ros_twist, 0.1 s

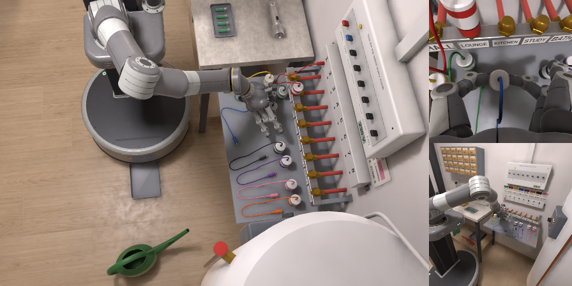R 342 595 74, 13 67 -73, 99 -16 3, 32, tips 0 -31 158, 30 103 172, 0 24 160, -30 107 171. Base. Camera 955 191 1597, -30 9 -95, 11 99 6

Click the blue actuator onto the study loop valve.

twist: {linear: {x: 0.110, y: 0.008, z: 0.191}, angular: {x: -0.04, y: -0.06, z: -0.11}}
gripper: {position: 0.017}
thumb: {thumb_x: 0.000, thumb_y: 0.000, thumb_z: 0.000}
index: {index_x: 0.000, index_y: 0.000, index_z: 0.000}
middle: {middle_x: 0.000, middle_y: 0.000, middle_z: 0.000}
ring: {ring_x: 0.000, ring_y: 0.000, ring_z: 0.000}
cmd_vel: {linear: {x: 0.000, y: 0.000}, angular: {z: 0.00}}
